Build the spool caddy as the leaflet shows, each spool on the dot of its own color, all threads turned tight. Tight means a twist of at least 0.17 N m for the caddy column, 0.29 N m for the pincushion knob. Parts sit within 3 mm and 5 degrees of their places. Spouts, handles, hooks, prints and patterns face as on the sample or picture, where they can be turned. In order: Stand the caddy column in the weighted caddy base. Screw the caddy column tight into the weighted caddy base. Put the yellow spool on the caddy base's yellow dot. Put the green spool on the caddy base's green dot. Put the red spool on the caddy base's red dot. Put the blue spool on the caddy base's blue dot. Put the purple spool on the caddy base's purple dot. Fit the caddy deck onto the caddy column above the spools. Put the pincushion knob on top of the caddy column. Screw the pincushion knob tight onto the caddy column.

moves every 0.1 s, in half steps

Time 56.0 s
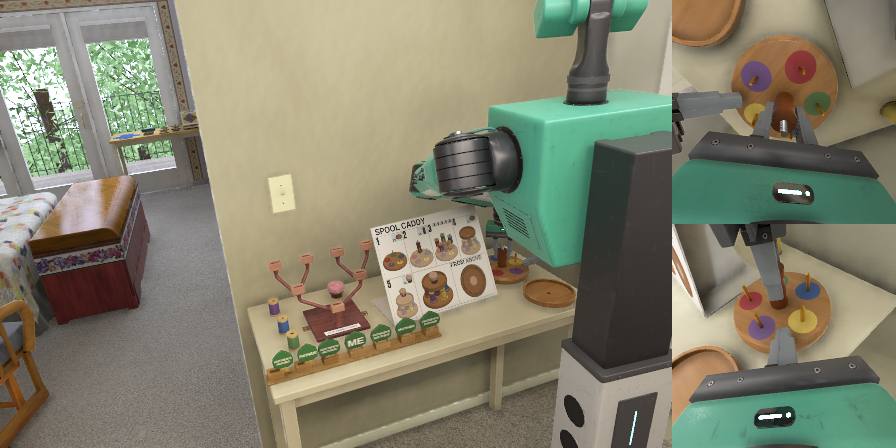C522 R644705620419554524528499596000e745642541 L628700625500600500407500536030e557608577

hold
hold
L499500496500544500500
L499500496500582502500
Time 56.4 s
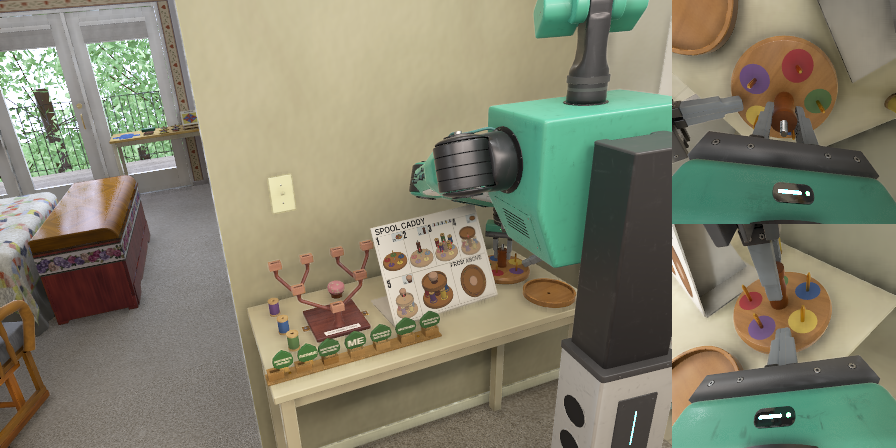C522 R644705620419554524528499596000e745642541 L628700625500600500413500549030e557607577

L499500496500564502500
L499500496500526500500
hold
hold
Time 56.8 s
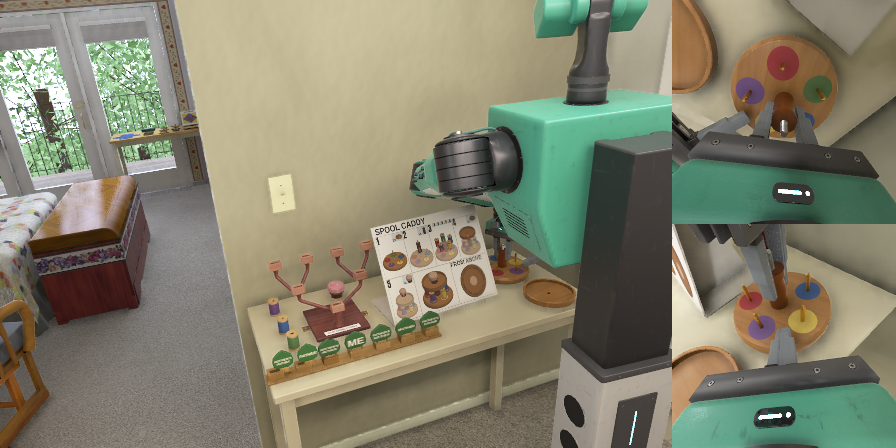C522 R644705620419554524528499596000e745642541 L628700625500600500430500572030e557607577

L497500496500500500512
hold
hold
hold
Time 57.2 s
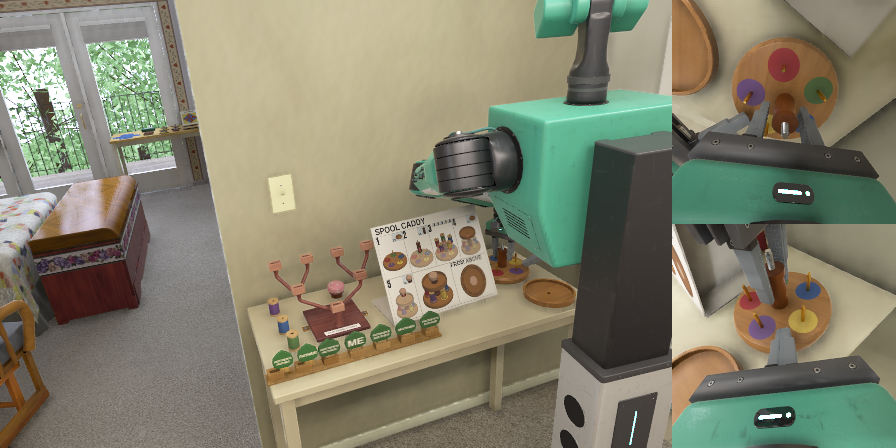C522 R644705620419554524528499596000e745642541 L628700625500600500430500572042e557607577

L500500502500492500500
L500500502500454500500
L500500500500412500500
L498498498500392500500
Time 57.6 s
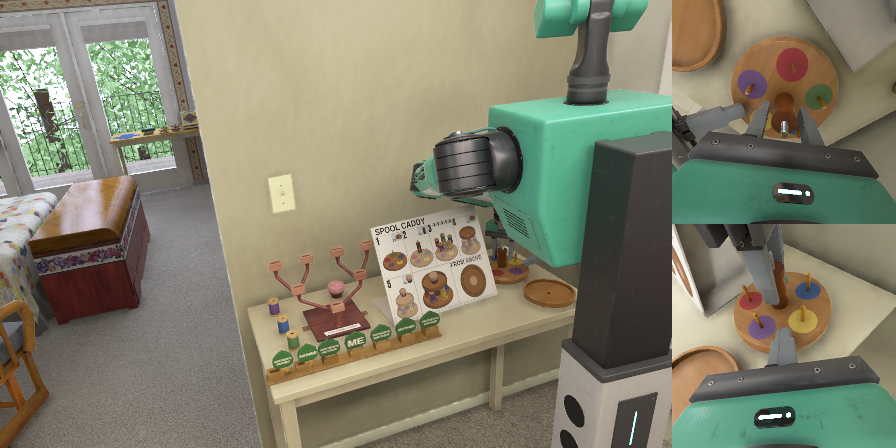C522 R644705620419554524528499596000e745642541 L628700625500600500411500546042e558607577

L498498498500388500500
L498500500500386498500
L500500500500386498500e499518492
L500500498500388500500
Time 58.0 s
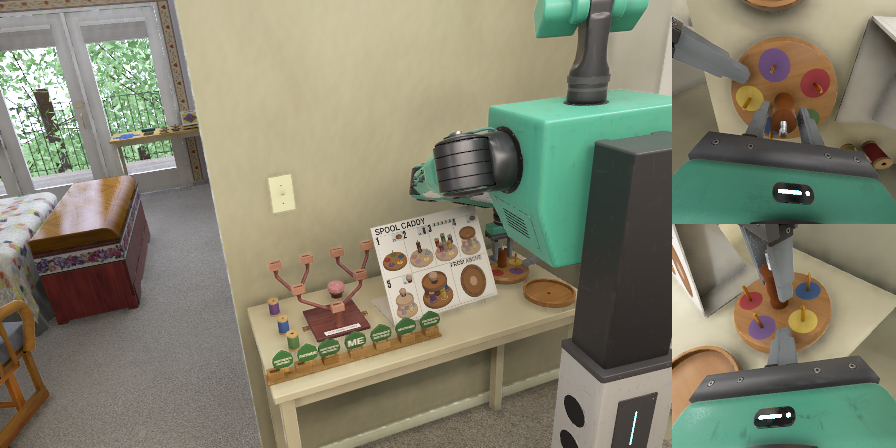C522 R644705620419554524528499596000e745642541 L627700625500600500403500475042e557610576

L500500500500388500500
L498500500500388500500
L498500500500386500500
L498500498500386498500
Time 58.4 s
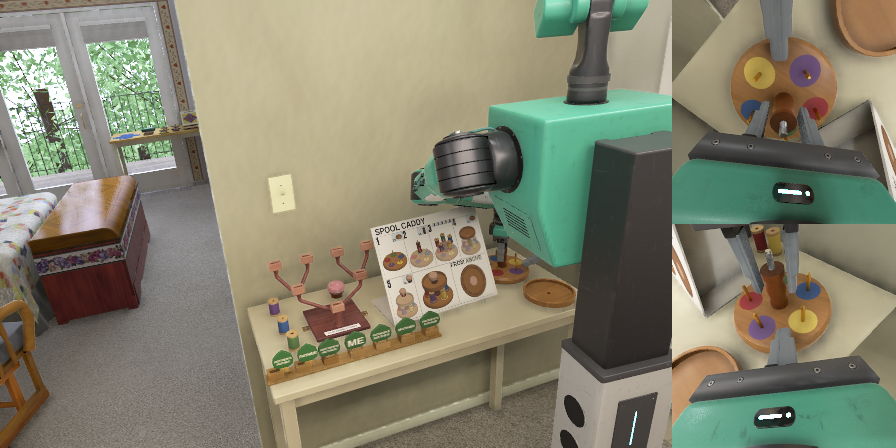C522 R644705620419554524528499596000e745642541 L628700625500600500461499408042e557612575

L500498500502386498500
L500498500500386500500
L500500498500386500500
L500500498500388500500
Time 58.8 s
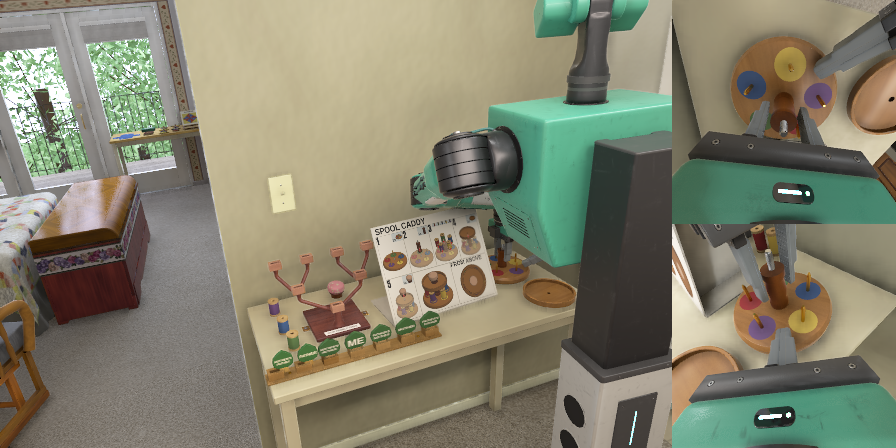C522 R644705620419554524528499596000e745642541 L628700625500600500542500409042e556615573

L500500500500396500500
L500500500500432498500
hold
L498498500500496500500
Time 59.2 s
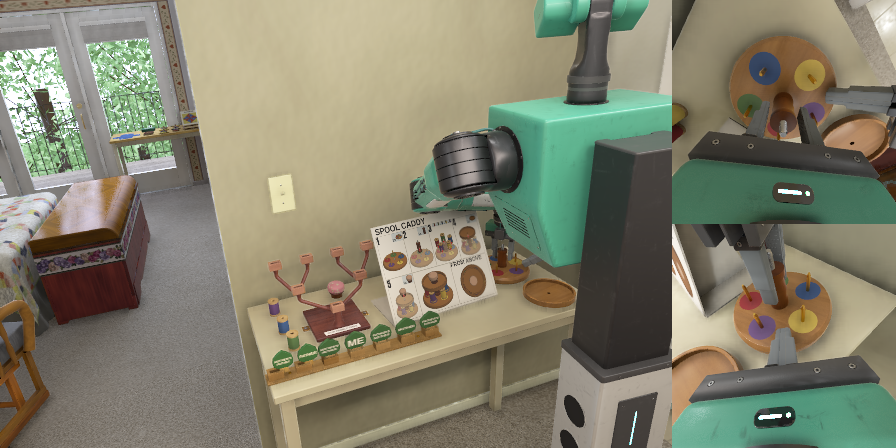C522 R644705620419554524528499596000e745642541 L628700625500600500581500441042e556617572

hold
L498498500500500500478
hold
hold
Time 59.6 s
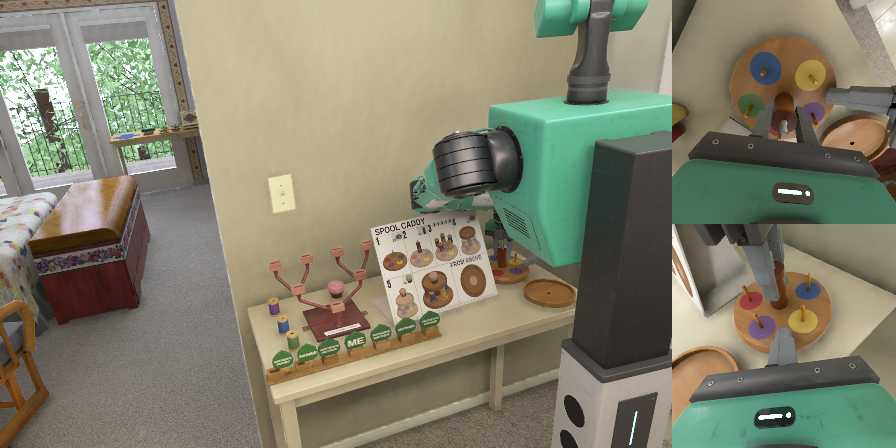C522 R644705620419554524528499596000e745642541 L628700625500600500581500442032e556617572

L500500498
L500500498500508500500
L500500498500548500500
L500500498500582500500
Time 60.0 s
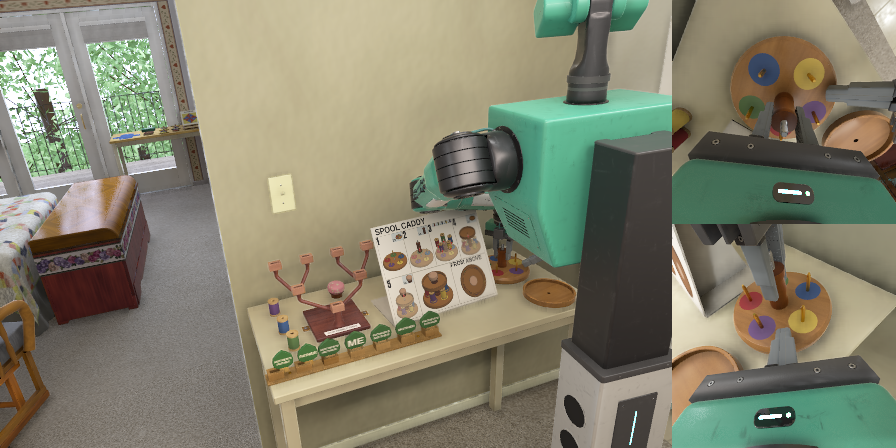C522 R644705620419554524528499596000e745642541 L627700625500600500573500431031e556616573

L500500498500564500500
L500500498502526500500
hold
hold
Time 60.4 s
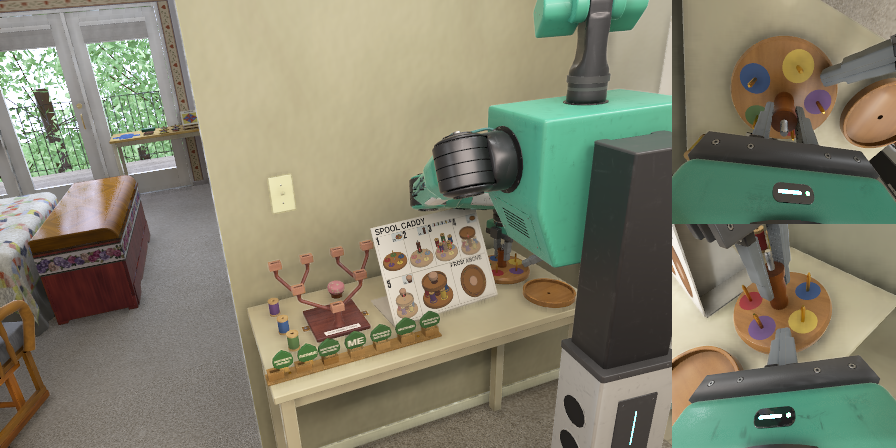C522 R644705620419554524528499596000e745642541 L627700625500600500551500414031e556615573

R503524491497498494540 L500500498500502500520
R503524491497498494540
R503524491497500494540
R501524494497500494521
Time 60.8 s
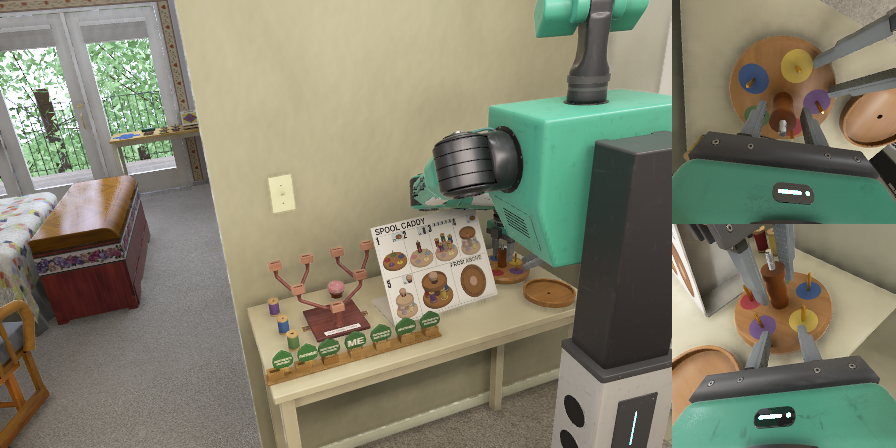C522 R644705619419554523528500596048e745642541 L628700625500600500550500414051e556615573

R501524494
hold
L500494500
L500470500e492494503
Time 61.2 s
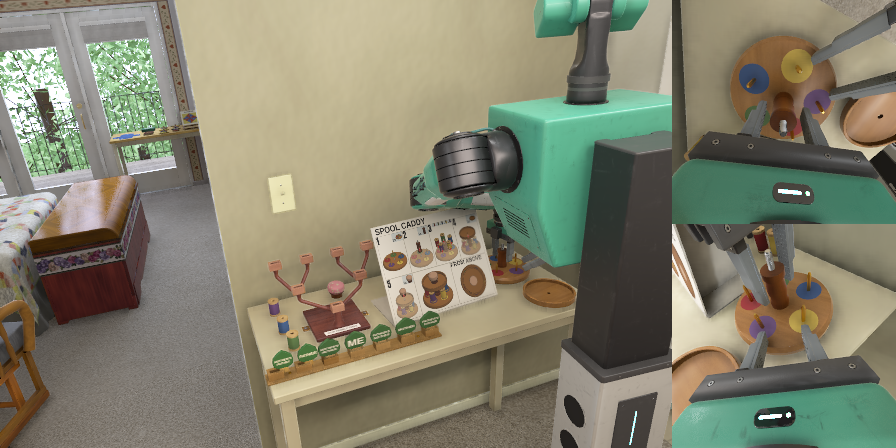C522 R644705620419553523528501596050e745642541 L628700625500600500550500414051e556615573

R503522493 L498442500
R503512493 L496416499
R503498493 L495398493
R513476492 L490392477
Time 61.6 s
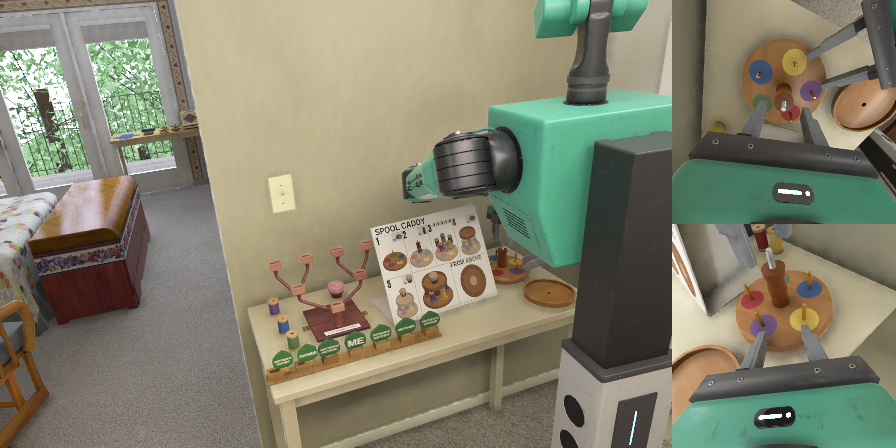C522 R645705619419555522527501596050e746641541 L627683625500600500550500414051e550608576

R519448493 L483398458
R502422500 L473416431
R469410509 L464440412
R436418518 L455464404500490500500
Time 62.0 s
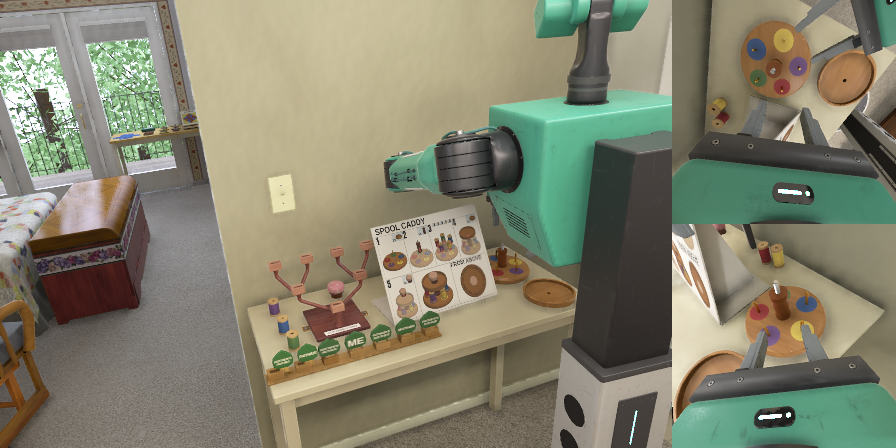C522 R644691619420556523527500596050e752633545 L623665612500600501550501414051e537601577

R413436523 L448482401504480501500
R398454522 L441494404506472501500
R394468522 L431500407506466501500
R396486534500500498500 L419504417506462499500
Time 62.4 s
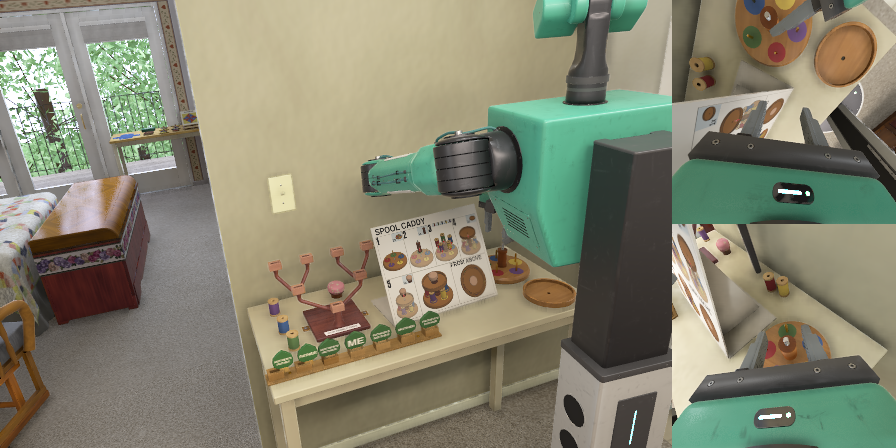C522 R625681625420556523527500596050e741638555 L610663593499600506566505425051e520601571

R400502548499496494500 L410508427508460499500
R407514557498492484500 L403510436508460501500
R411524556496486474500 L400510444508462501500
R412536546495484470500 L397512451508464501500
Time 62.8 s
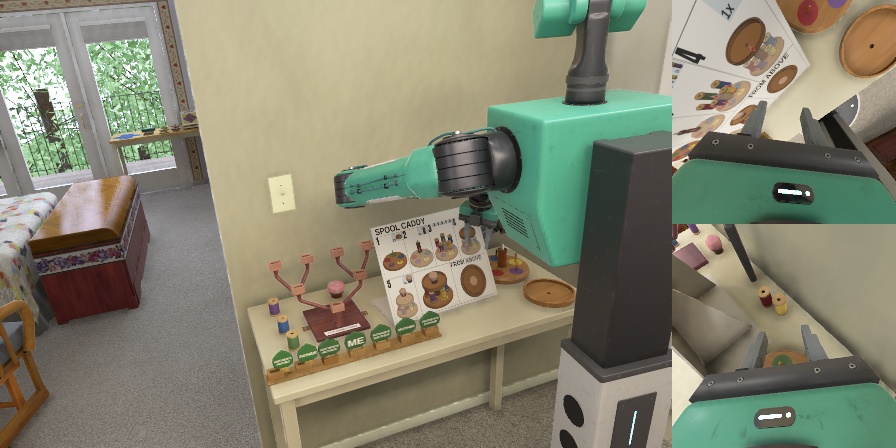C522 R607682635424562518523499597050e720642570 L593664581497599511582508444051e501604558

R409544530495484470500 L394512455508464501500
R415550511495484470500 L392512458508462501500
R425548499496486474500 L393512462508462501500
R446538492497490482500 L391514464508462501500
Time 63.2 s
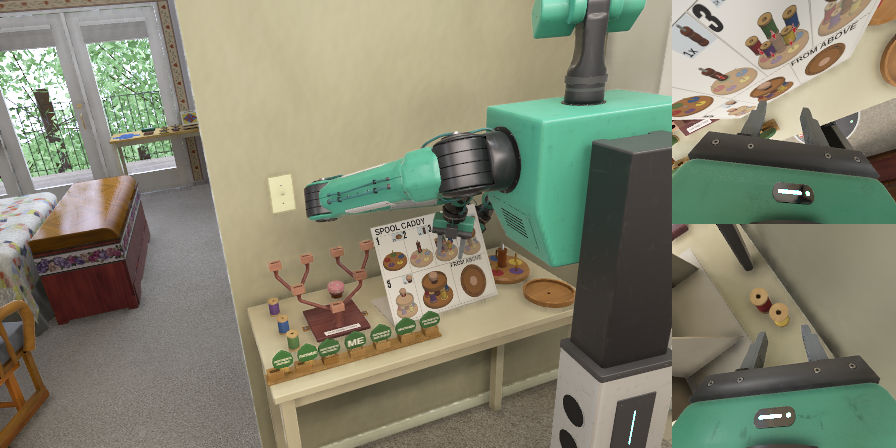C522 R586694640439579506509499600050e695640582 L568667571493598517595511472051e483604539

R469524493498496490500 L392514466510462500500
R485514494 L394516468510462500500e435474393
R491506495 L394516470508464501500e446468395
L393516472509464503500e454468396
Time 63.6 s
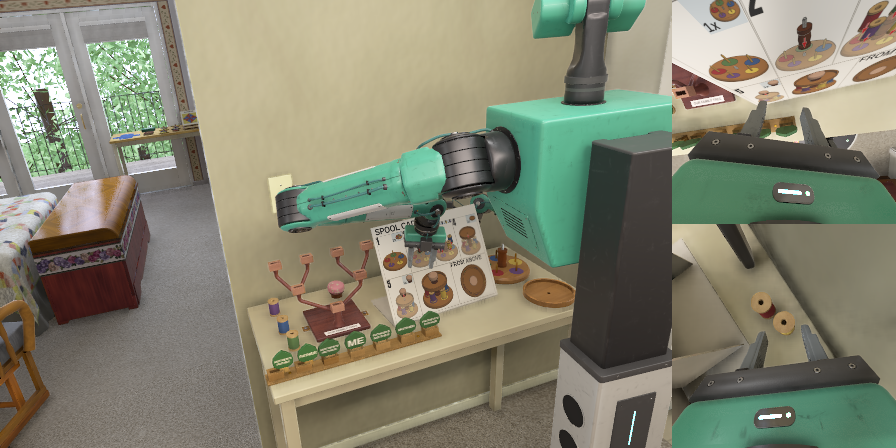C522 R581698639443582504507500600050e689639584 L545670564488597521599512500051e468599516

R500500498 L393516472510462502500e460466395
L393518472510462500500e468462398
L393518472508462501500
L391518474508462501500
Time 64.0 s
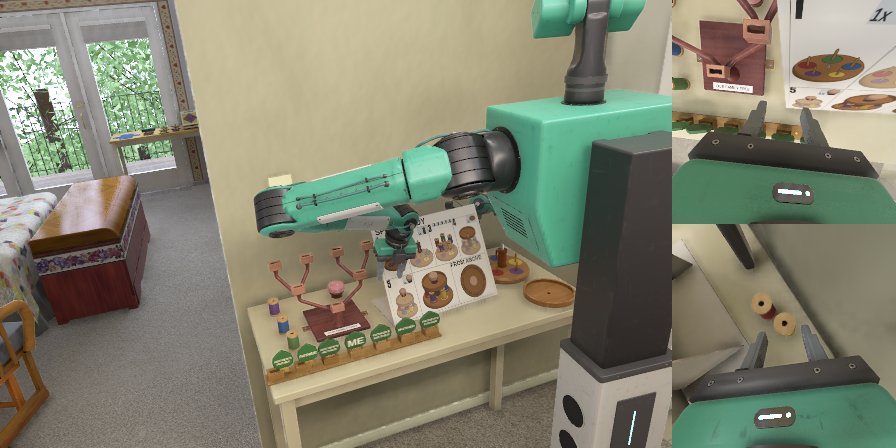C522 R581698639442582504507500600050e688639584 L521674558481595523595512528051e461591494

L393518476510464500500
L391518476510464500500
L391520476508462501500
L391522476508462501500
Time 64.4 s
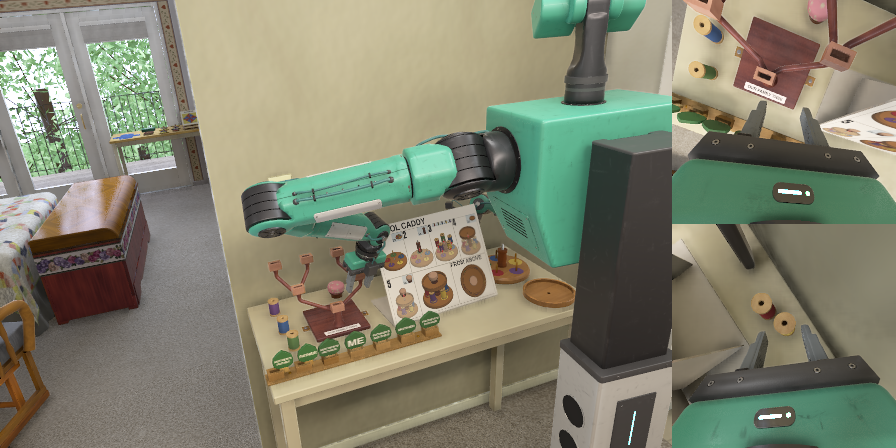C522 R581698639442582504507500600050e688640583 L497679553475594523584509554051e460583477

L395524476510462500500
L395526472510462500500
L396528469510464500500
L399534463508464501500
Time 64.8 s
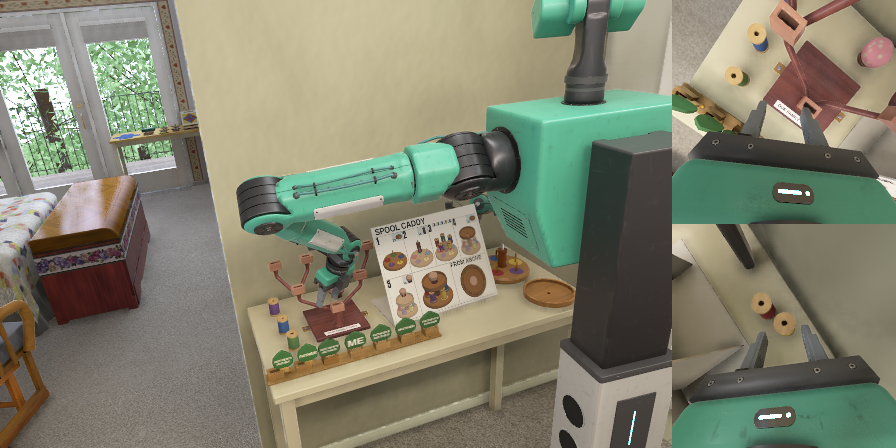C522 R581698639442582504507500600050e688640583 L474685548468592522566505575051e460578469

L407540460508464501500
L421544457508468501500
L439544457506474501500
L462536463
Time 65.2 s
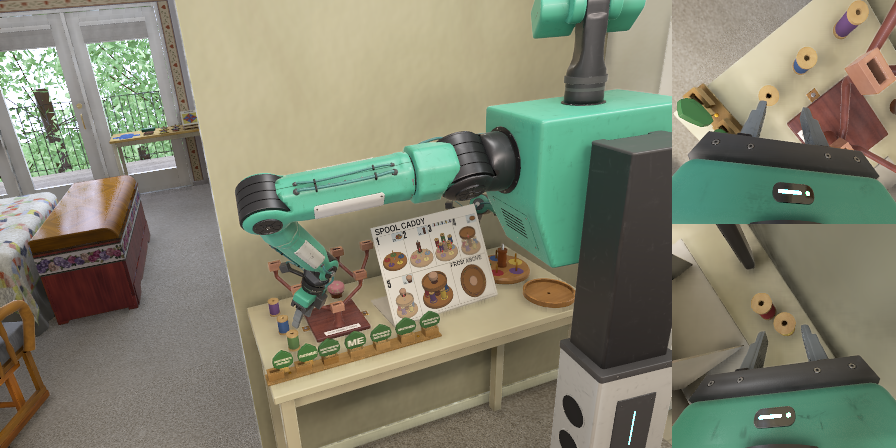C522 R581698639442582504507500600050e688640583 L457694539463591519547500589051e460577466

L484526474502496502500
L498514484
L500508490
hold
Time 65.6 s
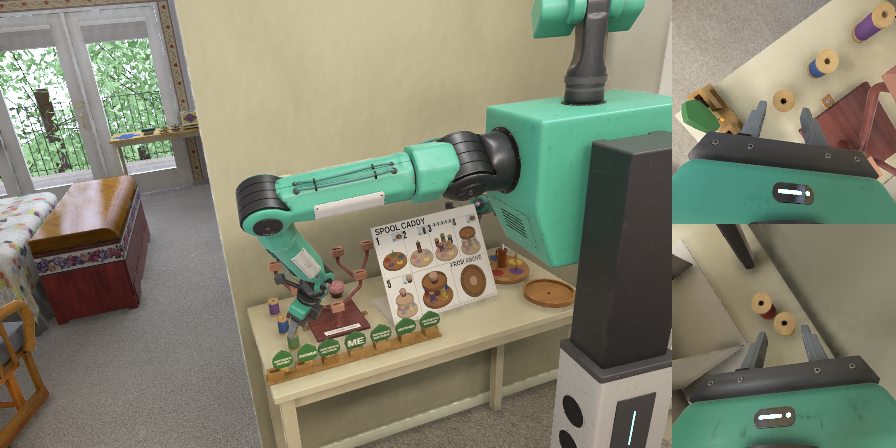C522 R581698639442582504507500600050e688640583 L454698535463591519545499589051e460577466

L502498498
hold
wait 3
R504498499 L504498499
L506498499
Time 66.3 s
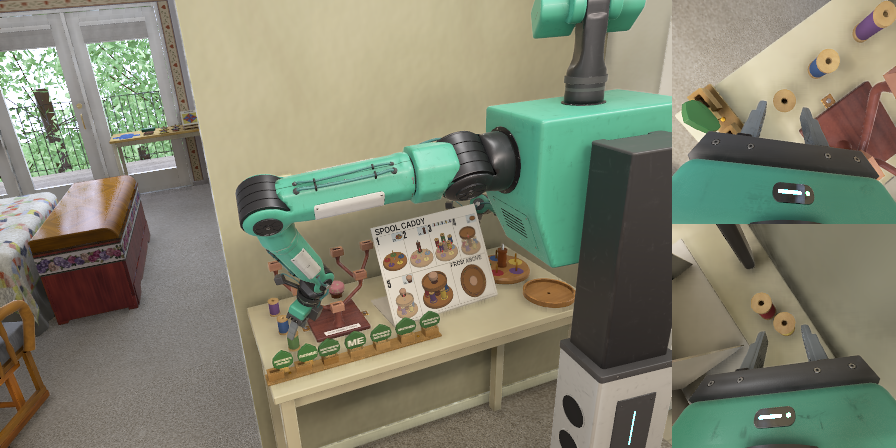C522 R581698639442582504507500600050e688640583 L454699535463591519545500589051e460577466

hold
R504498497
hold
hold
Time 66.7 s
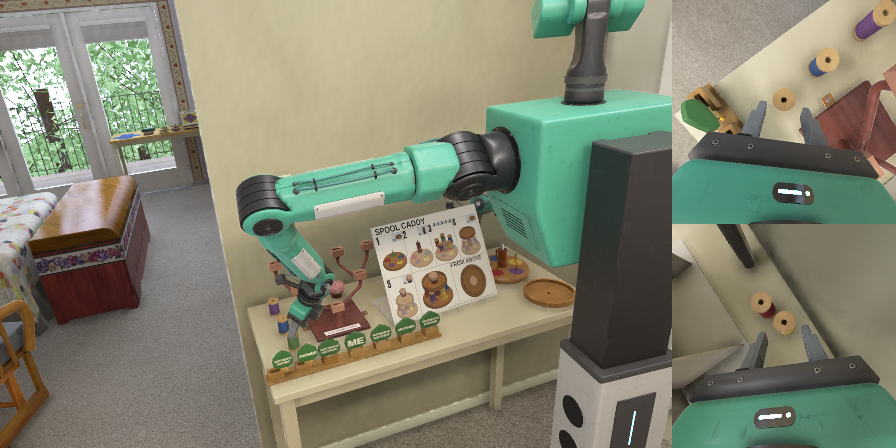C522 R581698639442582504507500600050e689640583 L455699535463591519545500589051e460577466

R492514501
R482528503500498500500
R478534501
R478530501
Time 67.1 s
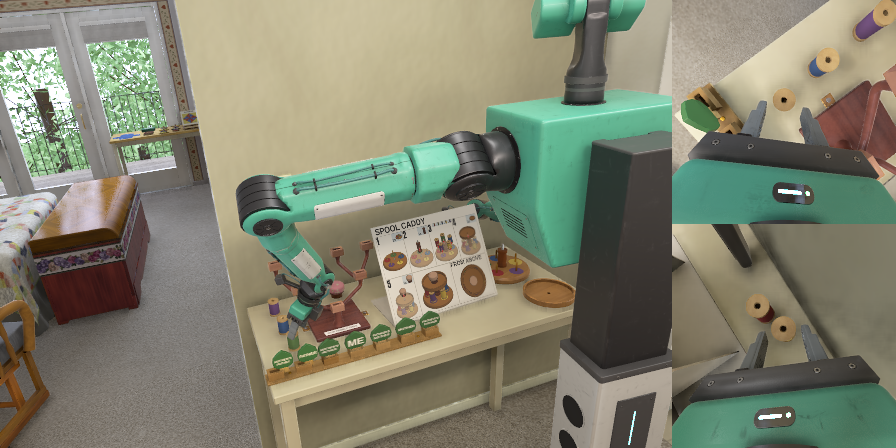C522 R577704640442582504506500600050e684640583 L455699535463591519545500589051e460577466

R484524500
R490516500
R496510501
R498504498
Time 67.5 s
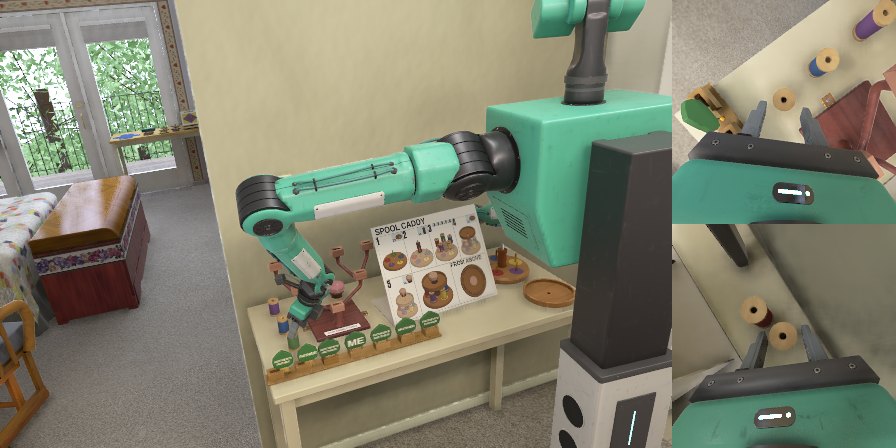C522 R575707640442582504506500600050e679641583 L455699535463591519545500589051e460577466

R500500498
hold
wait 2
R502498500500500500460
R502498500500500500460
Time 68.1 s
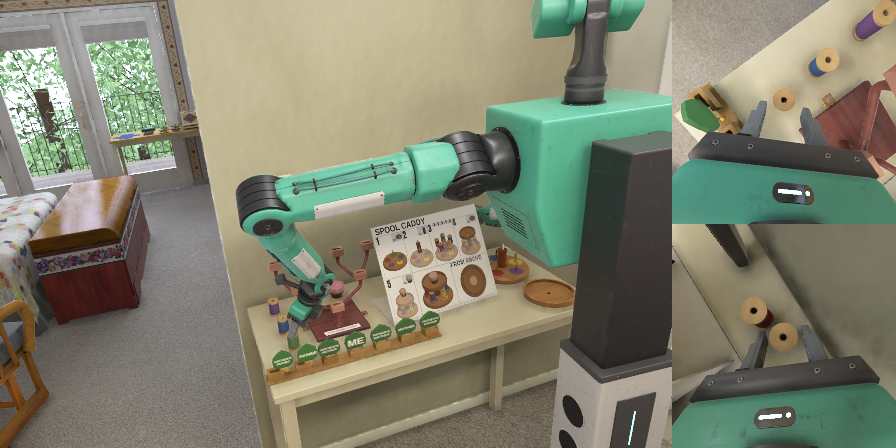C522 R575708640443582504506500600043e678641583 L455699535463591519545500589051e460577466

R502498498500500500460
R502498498500500500490
R510488498500502500490
R522472499500506500490
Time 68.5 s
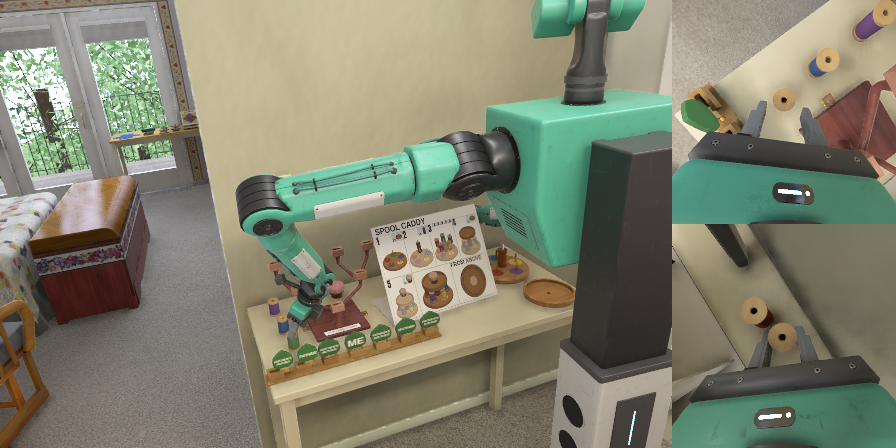C522 R575707640443582504507500600034e679641583 L455699535463591519545500589051e460577466

R543462502502512502500
R564462506500520502500
R584462509500528502500e580506484
R597464510500530500500
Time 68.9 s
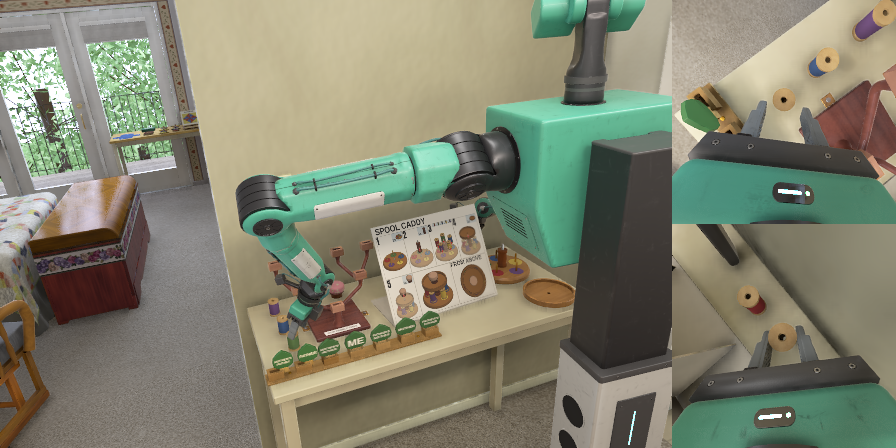C522 R587699641443582512521500598034e694641581 L455699535463591519545500589051e460577466

R600462507500532500500
R600458505500532500500
R599454501500532500500
R596452495500532500500
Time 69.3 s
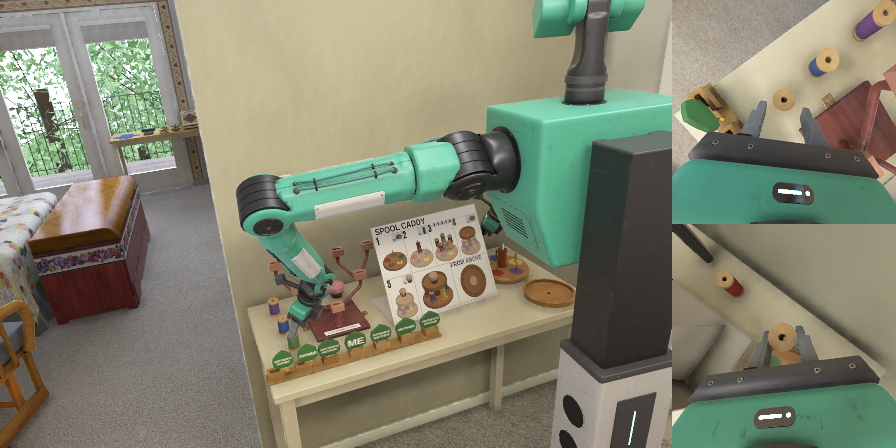C522 R608691643448582525543499590034e713640576 L455699535463591519545500589051e460577467

R595452484500532500500
R593452474500532502500
R589456462500530502500
R586464451500530500500
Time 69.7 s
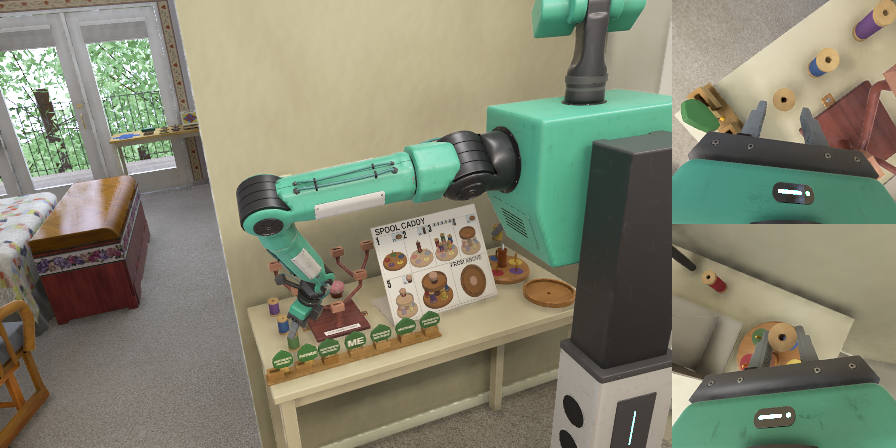C522 R628681638455581537563500578034e731638566 L455699535463591519545500589051e460577467

R573490450500530500500
R553526462500528500500
R533546477500520500500
R515542490500512500500
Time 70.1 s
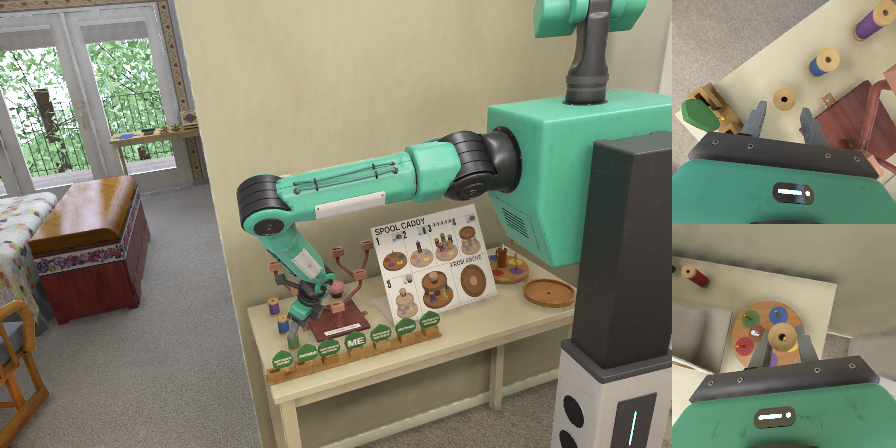C522 R639684630463581545577500564034e739639556 L455699535462591519545500589051e460578467

R506526497
R502516498
R502510500500500500500
R502508500
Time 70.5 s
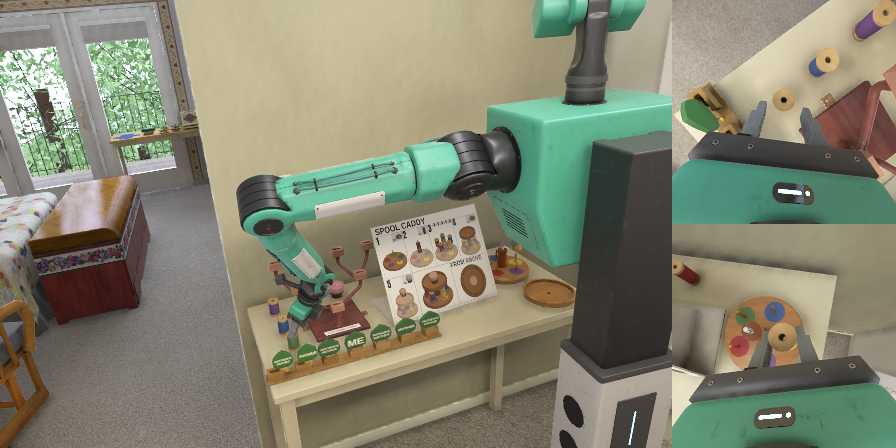C522 R640688630464581546578500562034e738641554 L455699535463591519545500589051e460578467

R502506498
R502504498
R502502498
R502502498
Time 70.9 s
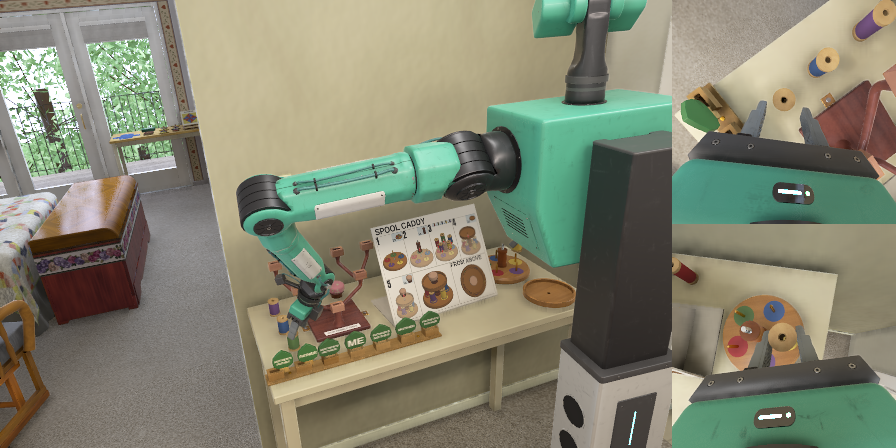C522 R640690630464581546578500562034e738641554 L455699535463591519545500589051e460578467

hold
hold
hold
hold
R500506502 L494512501
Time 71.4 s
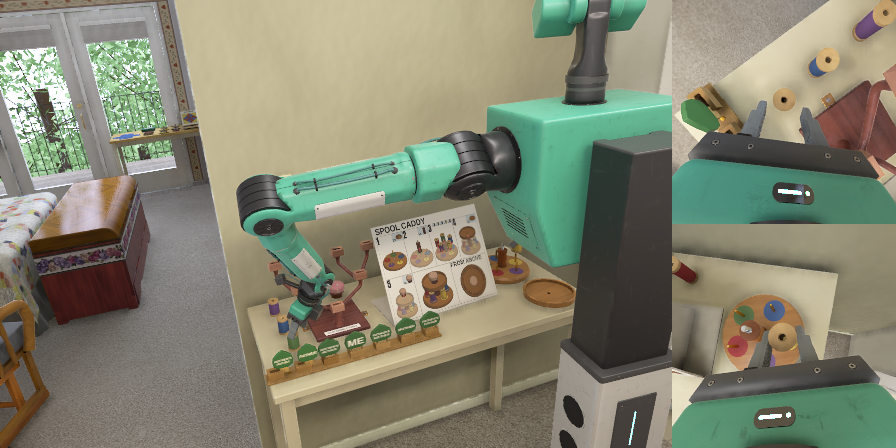C522 R640690630464581546578500562034e738641554 L455699535462591519545500589051e460578467

R500512502498500500500 L486526504498500500500
R500514502 L483534507
R502512500 L485532506
R502514498 L490526503
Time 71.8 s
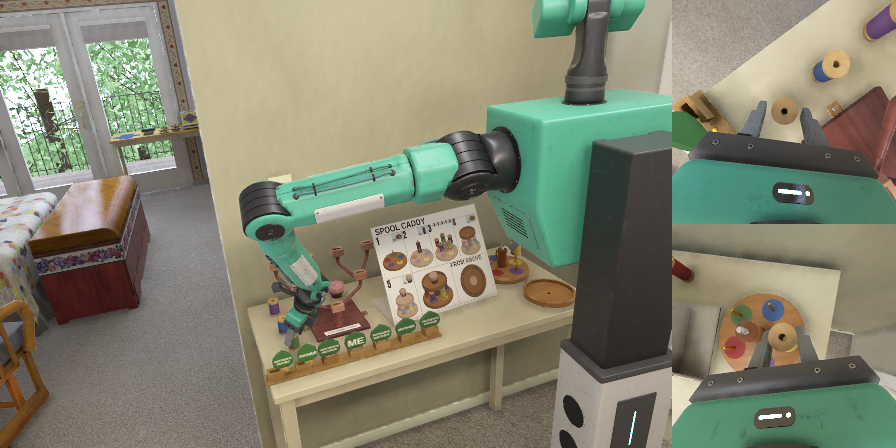C522 R640693630464582545578500562034e737642554 L451706537463591518545501589051e460582470

R504514497 L494516501
R504510497 L496508501e498506516
L498504500
L500500502
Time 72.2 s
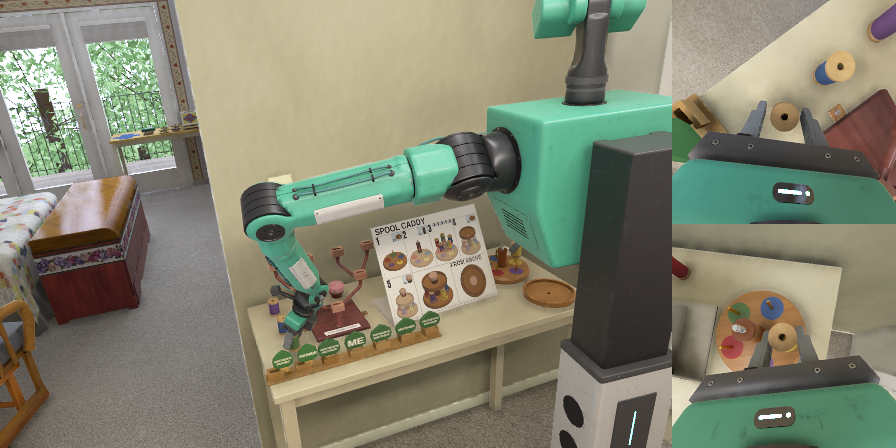C522 R640695630464582545578500562034e737643553 L450708537462591519545500589051e460583473

hold
hold
R502506500
R502514500
R502520498
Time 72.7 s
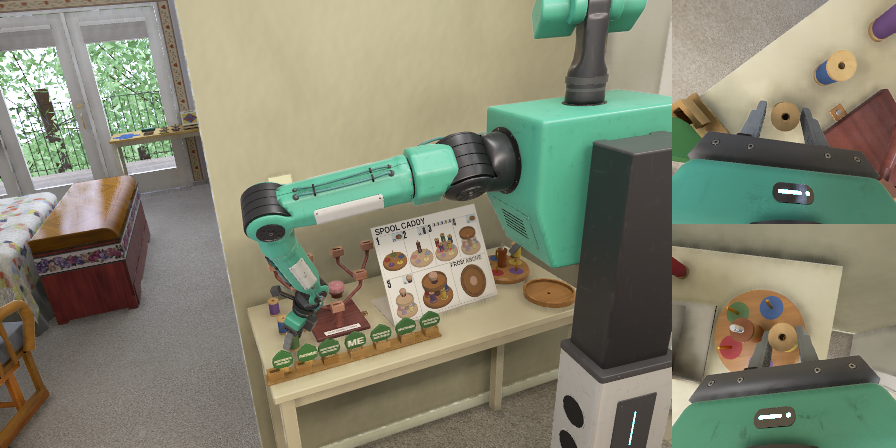C522 R640697630464582545578500562034e736643553 L450709537462591518545500589051e460583473

R502520498
R502518500
R502516500
hold
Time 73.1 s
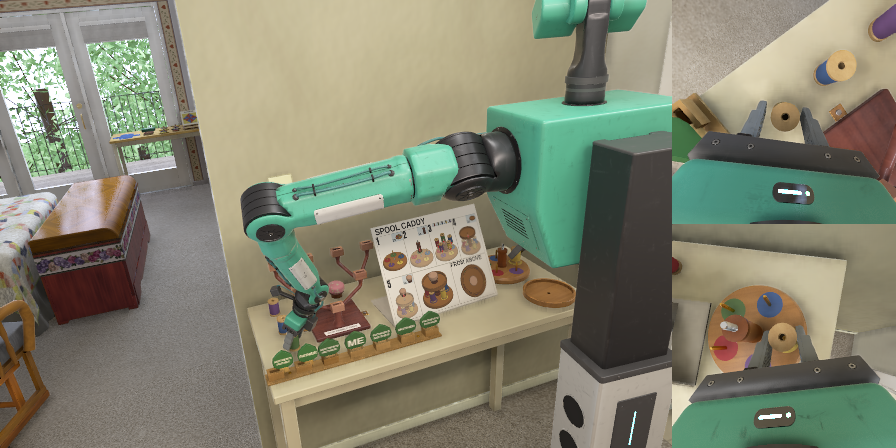C522 R640701630464582545578500562034e735645552 L450709537462591518545500589051e460583473

hold
hold
R502500500500500500510 L502498500500500500460
L502498500500500500460
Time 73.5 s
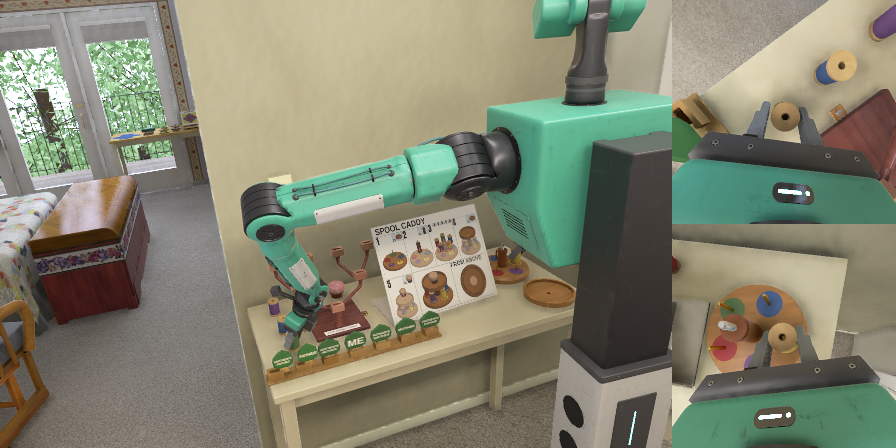C522 R640702630464582545578500562043e735645552 L450709537463591518545500589035e460584473

L502498500500500500460
R502498498
R502486498 L506482499
R504464497 L510456500
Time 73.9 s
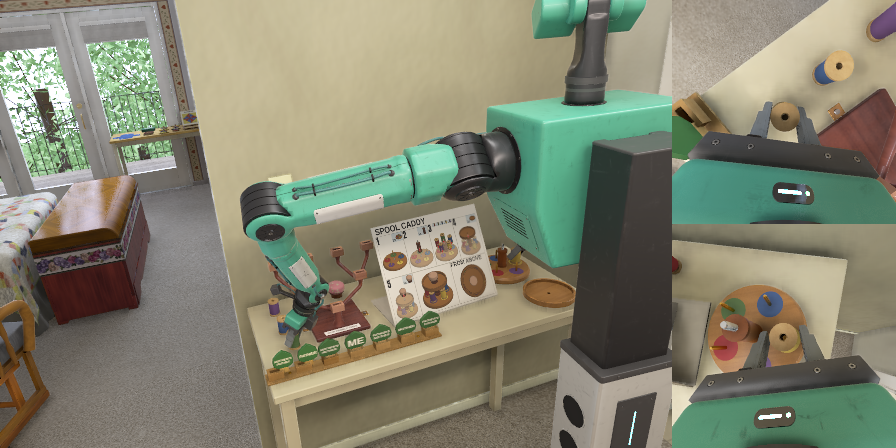C522 R640700630464582545578500562044e735645552 L450706537463591518545501589035e460583473

R510446488500500498500 L527432506
R521438468495500497500 L555422514
R536450444493500495500 L578422522
R549476426491500493500 L591432529
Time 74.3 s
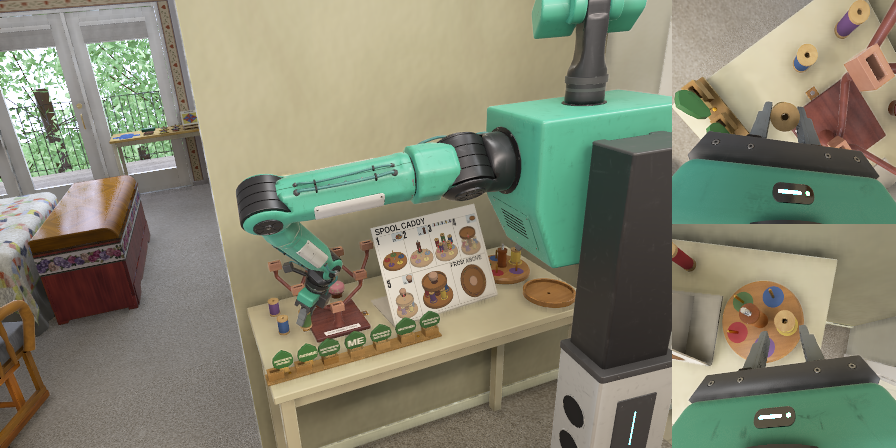C522 R645689622467584542578500562044e742640551 L463691541463591518545500589035e460577467

R554496415489500492500e556464469 L596442532
R555502411489500492500 L600448531
R552500419491500491500 L600454531
R544498431491500493500 L602456531
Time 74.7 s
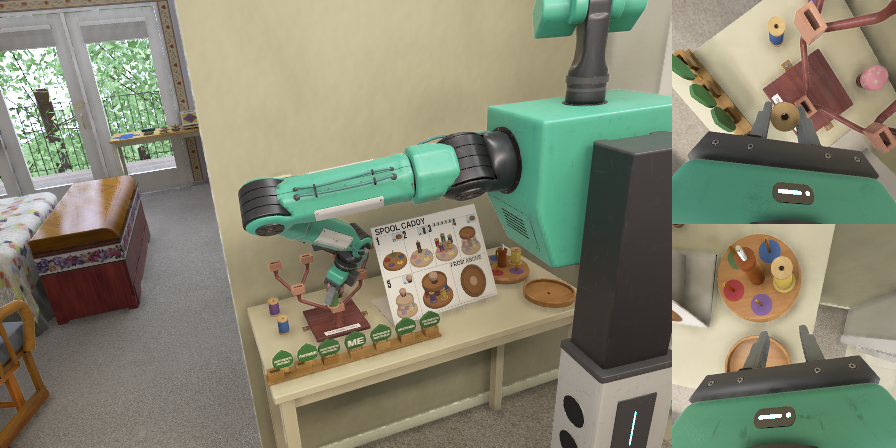C522 R655689606471589536578500562044e753632544 L481682547463591518545500589035e460580472

R533496448493500495500 L602460531
R521494466 L604462533
R513494480498500498500 L606464532e507544584
R508496487 L604464535e513544595
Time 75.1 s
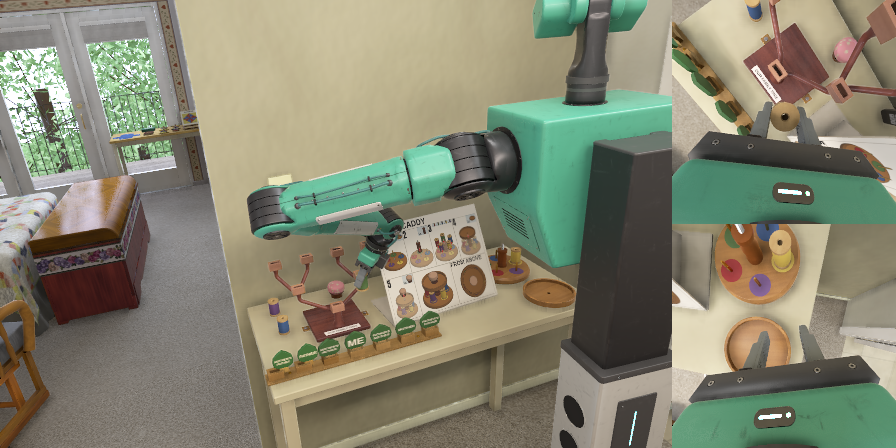C522 R660688598474591533578500562044e758627541 L506673555463591518545500589035e460589486

R505496491 L604464533e519546600
L604466531e530550607
L604466533e537548612
L606466532500502500500e546546616
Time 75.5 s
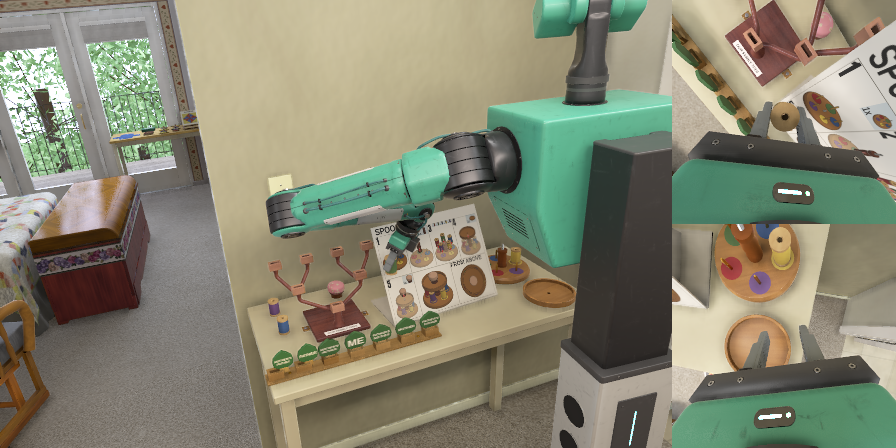C522 R661688598474591533578500562044e759627540 L528666563462591518545501589035e466599508

L606466532500504500500e556542615
L606468534500506500500e563524622
L606468534500508500500e569492631
L604468535500508500500e575462636
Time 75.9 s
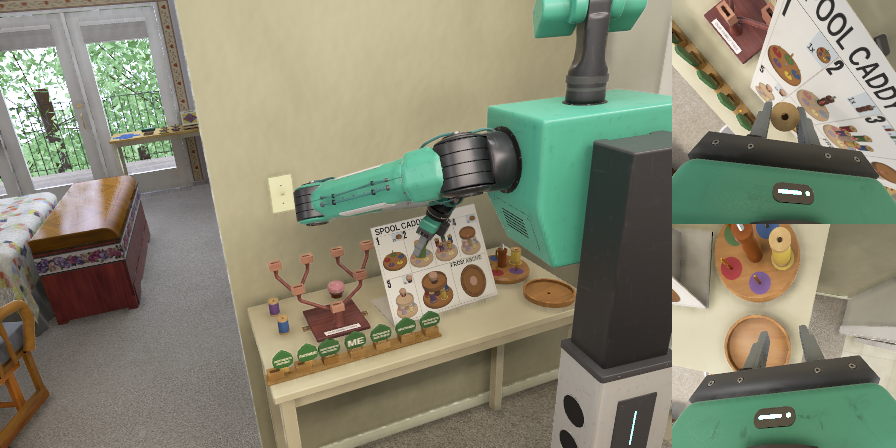C522 R661688598474591533578500562044e759627540 L550659570463591520549501587035e479603534

L604470535500508500500e582456627
L606472534500508500500e591454618
L581480524500506500500e573468582
L540488510
